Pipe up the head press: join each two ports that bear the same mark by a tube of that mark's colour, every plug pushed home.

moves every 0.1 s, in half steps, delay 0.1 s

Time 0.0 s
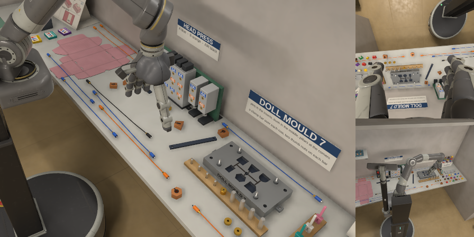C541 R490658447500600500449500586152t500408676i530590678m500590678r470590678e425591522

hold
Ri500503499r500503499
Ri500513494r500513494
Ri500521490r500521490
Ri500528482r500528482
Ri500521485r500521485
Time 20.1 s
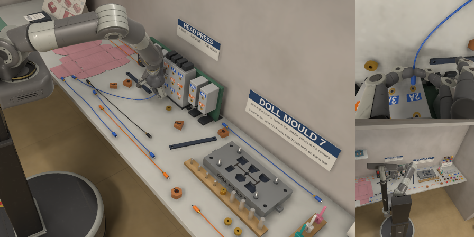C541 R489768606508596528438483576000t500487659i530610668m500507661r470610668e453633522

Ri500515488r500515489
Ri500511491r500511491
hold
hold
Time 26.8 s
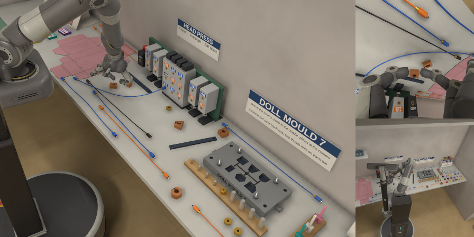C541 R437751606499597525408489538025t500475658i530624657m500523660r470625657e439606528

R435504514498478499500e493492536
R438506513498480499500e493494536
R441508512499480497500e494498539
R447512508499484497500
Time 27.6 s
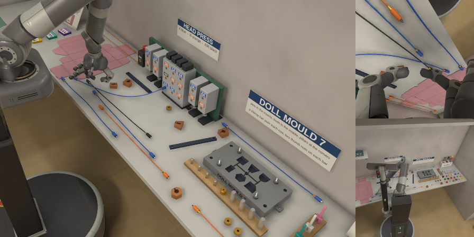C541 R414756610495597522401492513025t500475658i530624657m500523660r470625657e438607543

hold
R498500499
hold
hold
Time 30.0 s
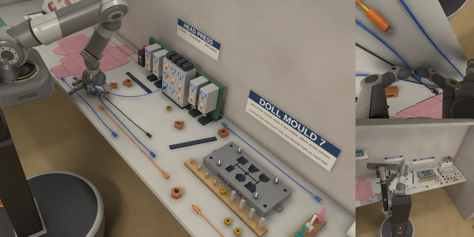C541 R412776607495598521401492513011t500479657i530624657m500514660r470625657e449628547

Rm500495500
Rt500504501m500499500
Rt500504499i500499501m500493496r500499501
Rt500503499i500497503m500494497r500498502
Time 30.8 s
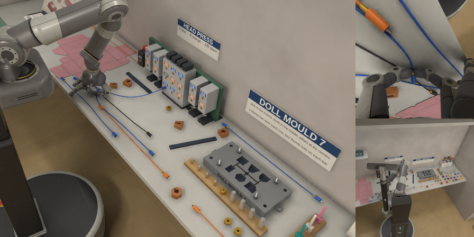C541 R412776607495598521401492513001t500483656i530619662m500507659r470621660e449628547

Rt500504499i500497502m500494497r500495504
Rt500505499i500497502m500494497r500497503
Ri500498502m500493496r500497502
Rt500506498i500498502m500492495r500497502
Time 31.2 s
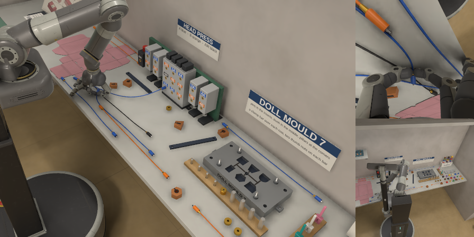C541 R412776607495598521401492513000t500484656i530616664m500506659r470618663e449628547

Ri500498502m500491495r500498502
Rt500506498i500497502m500490495r500498501
R497500501t500507498m500489494r500498501
R497484501502502501500t500508497i500497502m500489493r500501499
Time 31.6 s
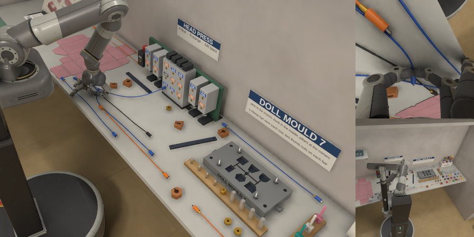C541 R412776607494598521401492512000t500484657i530614665m500506660r470612667e449628547

R499462502502506501500m500488492
R508432501501518503500t500509496i500498502m500486492r500507495e476438470
R515416500501526503500i500496503m500486491r500504497e467422460
R512442498501518503500t500509495i500494504m500485490r500500499
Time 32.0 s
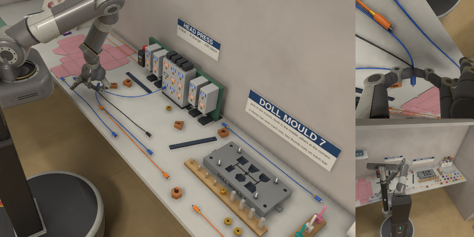C541 R413763608496597523403490524000t500485657i530612667m500506660r470615665e444616541

Rt500510495i500495503m500484490r500498502
Rt500511494i500496502m500483489r500497502
Ri500497501m500482488r500494504
Rt500512494i500498501m500481488r500496503
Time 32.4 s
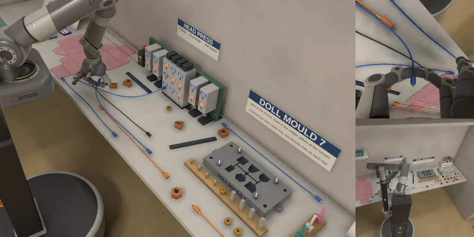C541 R414761608496597523404490527000t500485658i530606671m500506660r470612667e443614540

R503492497500504500500t500512493m500481487
R525456491501520503500i500501500m500480486r500499500
R551420483503534503500t500513492m500479485r500501499
R576424474504536502500t500514492m500478485r500501499e457436423
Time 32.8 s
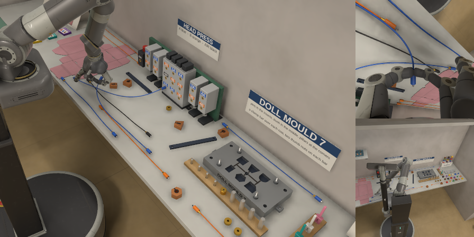C541 R419752606498597524409488540000t500486658i530606671m500506661r470609669e438604533

R597450472503532503500m500477484r500498501e478472419
R614478472503526503500e502504425
R618496472502520501500t500515490i500499500m500476482e516526433
R615504470502516501500t500516490i500498501m500475482r500496502
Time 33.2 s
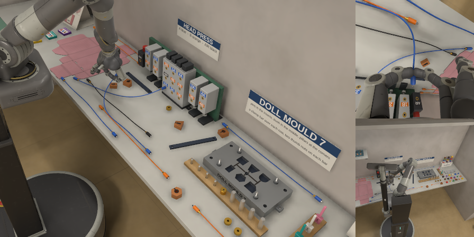C541 R442745600502596526419486557000t500486658i530606671m500506661r470607670e437604517

R615506469502514501500i500497502m500475481r500494503
R615506464502516501500t500514492i500493504m500478485r500492504
R613508463503516499500t500512493m500481487r500491504
R613512465501516498500r500493504
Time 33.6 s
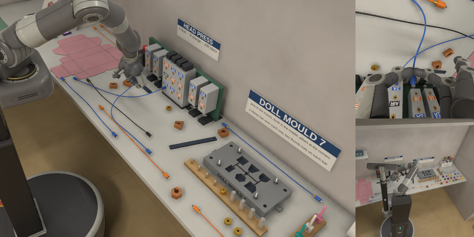C541 R468747592504596528426484565000t500486658i530600674m500506661r470600674e441613505

R610522471501516498500i500497501
R594550488503516499500t500513492i500497501m500479486e534564497
R574578505502516501500i500497501e542574518
R554584521501512498500t500515491m500476483r500499500e539568536
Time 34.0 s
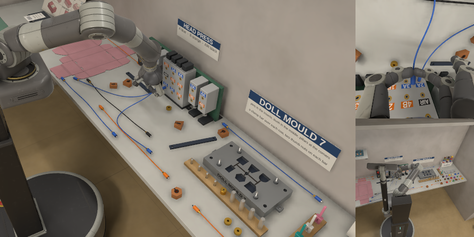C541 R488757589506596528435482574000t500486659i530596676m500506661r470595676e448627503

R539572530501510498500t500517489m500473480e532560542
R531544530t500519487m500470476e522542535
R528516525t500521486m500468474e512524527
R517502516t500521485m500468473r500501499e505508515
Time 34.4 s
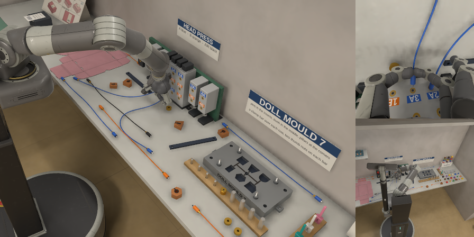C541 R497768595507596528438482576000t500486659i530595676m500506661r470594676e453638510

Rt500521486m500469474e500500504
R499498502t500518488i500497501m500472479r500498501
Rt500515490i500494502m500477483r500495503
Rt500512493i500496502m500480487r500496502
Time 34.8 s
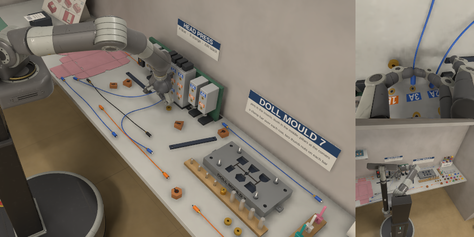C541 R497768595508596528438482576000t500486659i530593677m500506662r470593677e453638511

Rt500512492i500499501r500499501
Ri500508497r500509496
Ri500521489r500521489
Ri500521488r500521488
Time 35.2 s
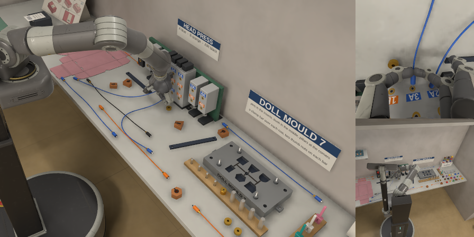C541 R497768595508596528438482576000t500486659i530599675m500506662r470599674e453638511

Ri500520487r500520487
Ri500519485r500519486
Ri500514489
hold
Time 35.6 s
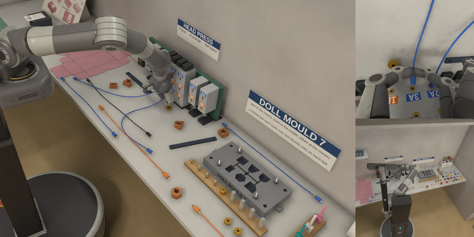C541 R497768595508596528438482576000t500486659i530623658m500506662r470623658e453638511

hold
hold
hold
R508502508499502497500
R514504513
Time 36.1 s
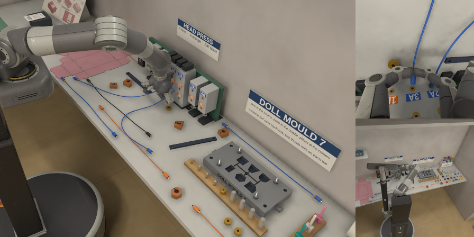C541 R498768596509596528438483577000t500486659i530626655m500506662r470626656e453638512

R512502512500502500500
R509500508
R508498506
R507498505
